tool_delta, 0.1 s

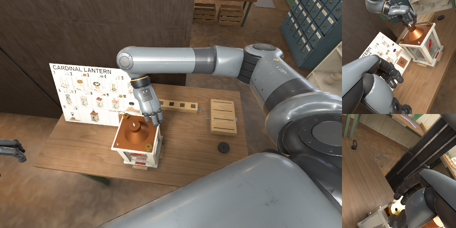R -62 517 320, 0 100 0, 38 1 -93, 30, tips 17 23 124, 26 70 125, 6 70 125, -13 40 67. L -434 426 110, 0 100 -1, -60 -1 -80, 45, tips 17 -16 123, 26 -77 125, 6 -77 125, -13 -40 66. Base. Head -23 57. Camera 1594, 0 84 54, 100 0 0

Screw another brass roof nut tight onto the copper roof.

R500500504500500500494t500506500i500495500m500495500r500500500 L500500500t500500500i501500500m500500500r500500500 B500500500
